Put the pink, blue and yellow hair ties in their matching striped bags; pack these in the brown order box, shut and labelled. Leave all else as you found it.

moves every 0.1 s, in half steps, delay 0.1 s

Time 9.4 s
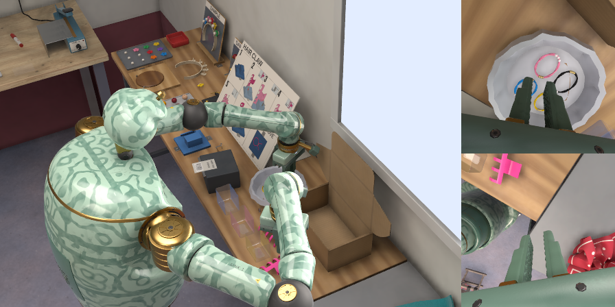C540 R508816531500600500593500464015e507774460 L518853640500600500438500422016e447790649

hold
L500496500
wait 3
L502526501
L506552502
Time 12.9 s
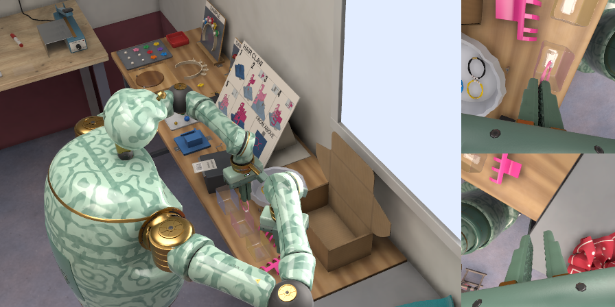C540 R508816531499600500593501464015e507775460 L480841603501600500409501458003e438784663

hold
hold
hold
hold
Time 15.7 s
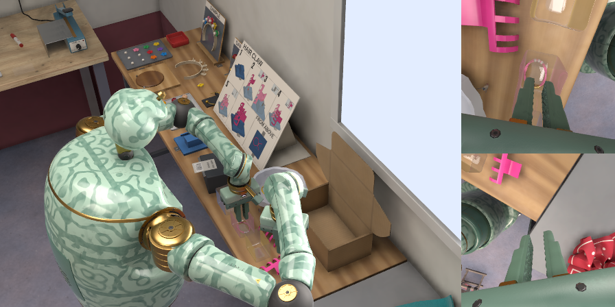C540 R509816531500600500593500464015e507775460 L480851602500600500409500458016e437792661

L520438526500454500500
L533468545500426500500
L544488556500406500500
L549500562500398500500
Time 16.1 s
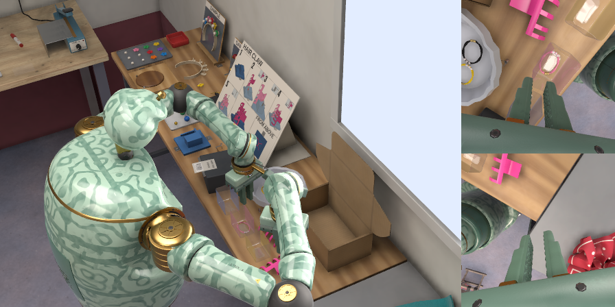C540 R508816531500600500593500464015e507775460 L486843611500600500439500421016e437782664

L549504562500396500500e496490505
L549504562501396498500
L547504561501398498500
L549502562501396498500
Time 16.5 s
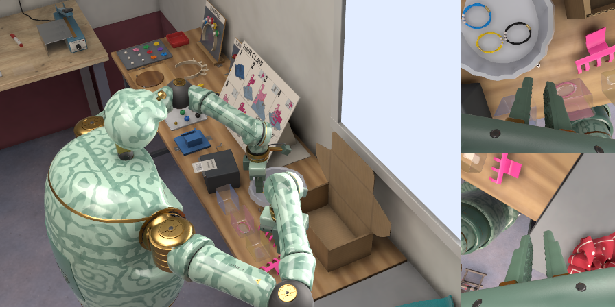C540 R508816531500600500593500464015e507775460 L497844624500600500510500400016e437780664

L549504562501398498500
L549504562502396499500
L549504562502398499500
L551504564501398498500
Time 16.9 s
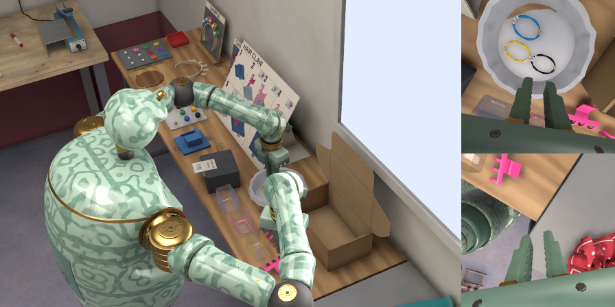C540 R508816531500600500593500464015e507775460 L507845637500600500575500433016e440777661

L551512564501400498500
L538530548501418498500
L523544529502444499500
L511534513502472499500
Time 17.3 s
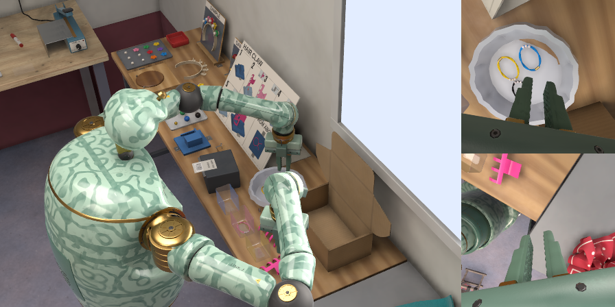C540 R509817531500600500593500464015e507775460 L515851647500600500599500487016e445781655

hold
hold
hold
L499500498500500500500
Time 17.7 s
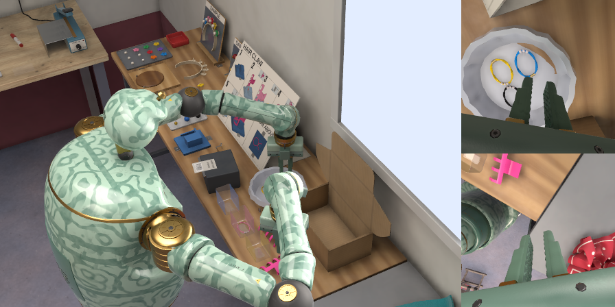C540 R508816531500600500593500464015e507775460 L516853648500600500600500491016e445782654

hold
L499512498500498500500
L497536497500494500500
L495556496500494500500
L497560497
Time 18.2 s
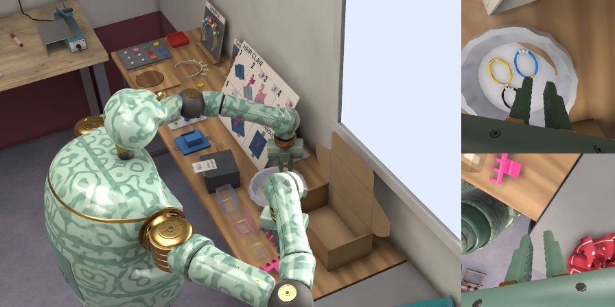C540 R508816531500600500593500464015e507775460 L516858647500600500600500493016e446786653

L496552499500498500500
L499540498
L498526499500500500497
L500514500
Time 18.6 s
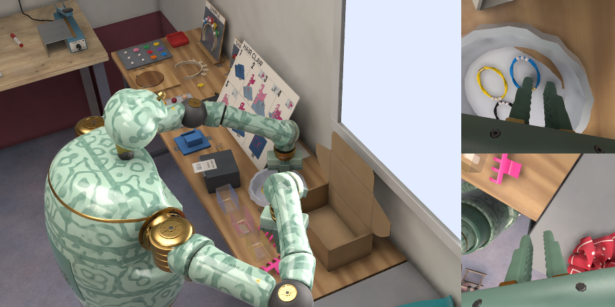C540 R508816531500600500593500464015e507775460 L515868647500600500600500495016e446791650

L500504500501500498497
hold
L498500501500500500497
hold
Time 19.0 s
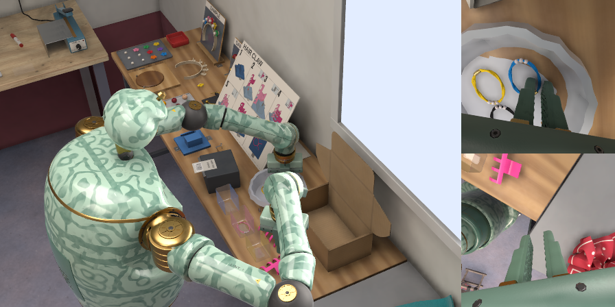C540 R508816531500600500593500464015e507775460 L515869647500600500600500495004e446792650

L498500499500500500497
hold
L500500500
hold
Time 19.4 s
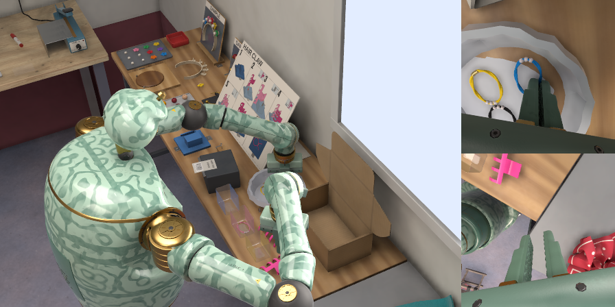C540 R508816531500600500593500464015e507775460 L515869647500600500600500495002e446792650

hold
L498456499500500500506
L498414499e493444525
L498400499500500500506e491436524
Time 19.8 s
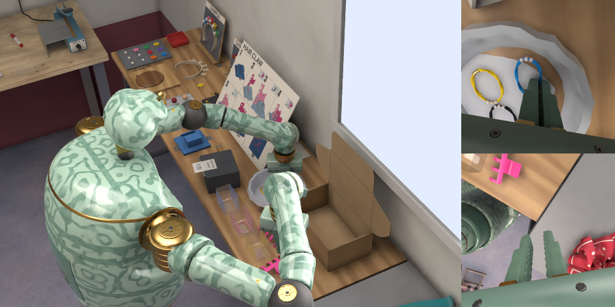C540 R509817531499600500593501464015e507775460 L515863647501600500600499495003e445786653

L492414498499504502500e490446520
L483434493499522502500
L474446490499542502500
L461458485498568499500
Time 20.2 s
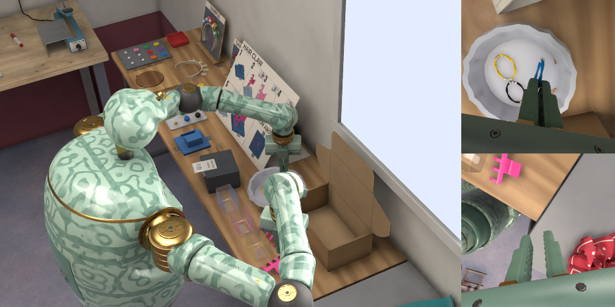C540 R509817531499600500593501464015e507775460 L513847646500600500599500484003e442777659

L452468480498588499500
L442480475499596502500
L437490474499598502500
L435498473499598502500
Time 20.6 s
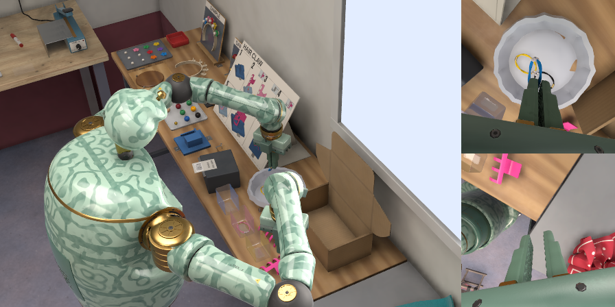C540 R508816531499600500593501464015e507775460 L503841642501600500572500430003e434776667

L435500473499600502500
L437500472499598502500
L439500474499598502500
L439502474499598502500
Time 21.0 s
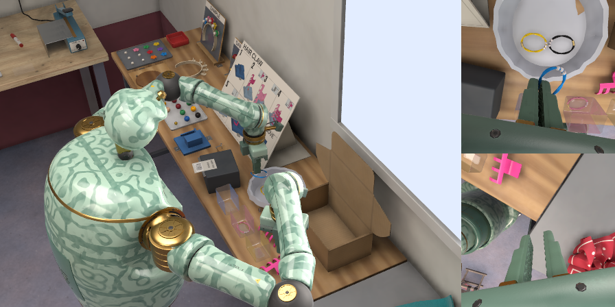C540 R508816531499600500593501464015e507775460 L490841636501600500509500400003e426779673

L439500474499598502500
L439500474499598502500
L439500474499598502500
L439502474499598502500
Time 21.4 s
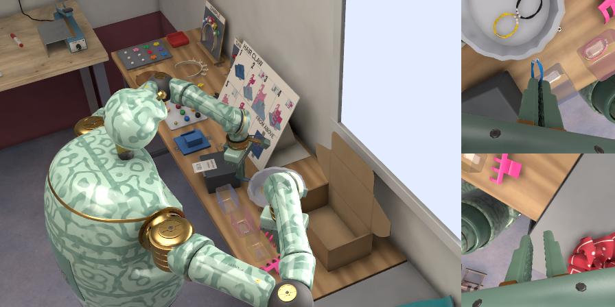C540 R508816531499600500593501464015e507775460 L477841631501600500442500419003e420783677

L442500475499590502500
L463500483499558502500
hold
hold
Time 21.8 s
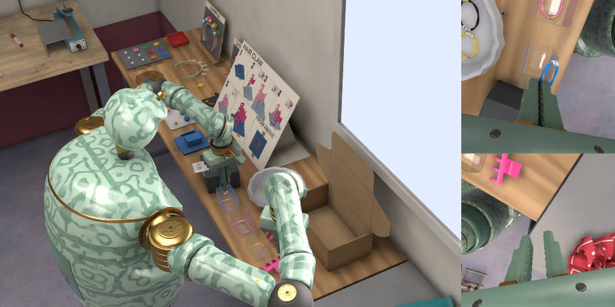C540 R508816531500600500593500464015e507775460 L467841627500600500409500459003e416785679

L500500500500500500500
hold
hold
hold
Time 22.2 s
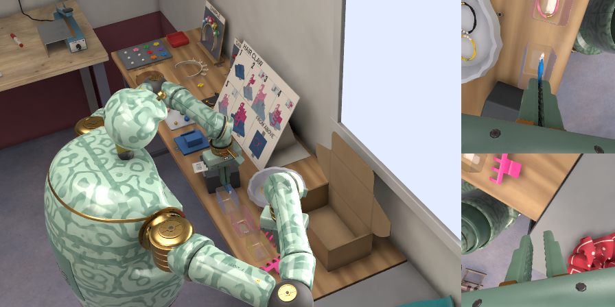C540 R508816531500600500593500464015e507775460 L467841627500600500409500459003e416785679

hold
hold
hold
hold
